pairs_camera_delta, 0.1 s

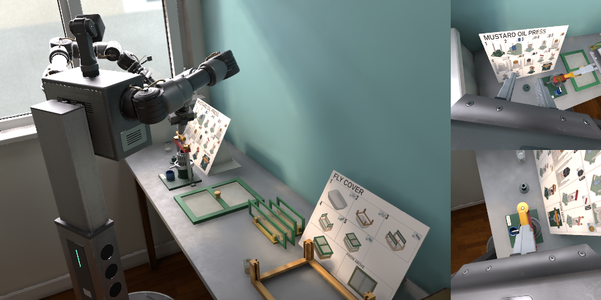R -212 -88 2083, -11 68 72, 90 -24 36, 0. L -337 -309 2245, 73 63 27, -1 41 -91, 40. Base. Camera 1002, -7 -91 -41

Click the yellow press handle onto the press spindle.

R: position x=-1 y=-2 z=-4 rotation rx=-0.4 ry=-0.3 rz=-0.4 | L: position x=+0 y=+0 z=+1 | base forward=+0 left=+0 turn_left=+0.0
